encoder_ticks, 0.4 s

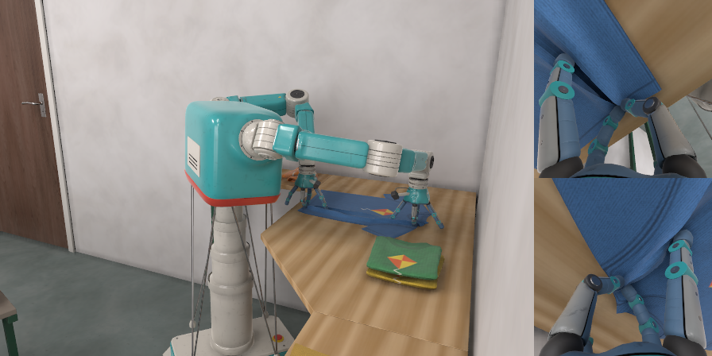R joints 71 58 -74 78 87 -79 -8, 540 -344 12, 0 -1 -100, 73 68 -1, 0, tips 0 -7 121, 80 0 120, 0 6 119, -85 0 118. L joints 104 10 -98 104 -88 62 -23, 278 -60 13, 0 -1 -100, -73 -68 0, 0, tips 0 5 121, 78 0 121, 0 -5 120, -76 0 122. Torso joints 369. Base. Camera -419 -1432 564, 35 89 -28, 93 -37 0
2853,2712,1212,2941,3041,1153,1954,0,0,-7,121,80,0,120,0,6,119,-85,0,118,3234,2158,933,3232,1042,2754,1781,0,0,5,121,78,0,121,0,-5,120,-76,0,122,369,0,0,2048

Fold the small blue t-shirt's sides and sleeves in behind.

2866,2722,1220,2951,3048,1134,1957,0,0,15,104,84,0,118,0,-20,97,-85,0,118,3250,2172,953,3244,1063,2768,1776,0,0,-15,104,77,0,122,0,22,95,-75,0,122,369,0,0,2048
